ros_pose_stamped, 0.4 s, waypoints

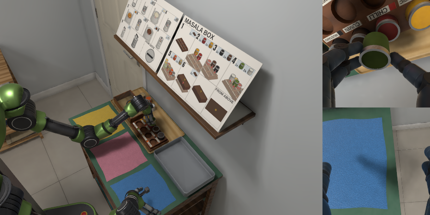R 598 -162 133, 53 21 -82, 37 -93 0, 126, tips 0 -75 146, 12 74 147, -12 74 147. L 707 359 114, 28 -5 -96, 18 98 0, 34, tips 0 25 145, 12 -26 146, -12 -26 146. Base. Camera 554 -700 1343, 14 68 -72, 98 -20 0
right_pose: {position: {x: 0.5978, y: -0.1623, z: 0.1333}, orientation: {x: -0.937, y: -0.178, z: -0.294, w: 0.057}}
right_gripper: {position: 0.1261}
right_thumb: {thumb_x: 0.0000, thumb_y: -0.0749, thumb_z: 0.1456}
right_index: {index_x: 0.0115, index_y: 0.0737, index_z: 0.1467}
right_middle: {middle_x: -0.0115, middle_y: 0.0736, middle_z: 0.1467}
left_pose: {position: {x: 0.7069, y: 0.3591, z: 0.1145}, orientation: {x: 0.089, y: 0.986, z: -0.011, w: 0.141}}
left_gripper: {position: 0.0342}
left_thumb: {thumb_x: 0.0000, thumb_y: 0.0254, thumb_z: 0.1447}
left_index: {index_x: 0.0115, index_y: -0.0261, index_z: 0.1461}
left_middle: {middle_x: -0.0115, middle_y: -0.0256, middle_z: 0.1462}
base: {forward: 0.0000, left: 0.0000, turn_left: 0.000}

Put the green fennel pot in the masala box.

right_pose: {position: {x: 0.5978, y: -0.1623, z: 0.1333}, orientation: {x: -0.937, y: -0.178, z: -0.295, w: 0.057}}
left_pose: {position: {x: 0.6489, y: 0.3587, z: 0.0980}, orientation: {x: 0.093, y: 0.986, z: -0.012, w: 0.137}}
left_gripper: {position: 0.0195}
left_thumb: {thumb_x: 0.0000, thumb_y: 0.0138, thumb_z: 0.1412}
left_index: {index_x: 0.0115, index_y: -0.0156, index_z: 0.1434}
left_middle: {middle_x: -0.0115, middle_y: -0.0161, middle_z: 0.1435}
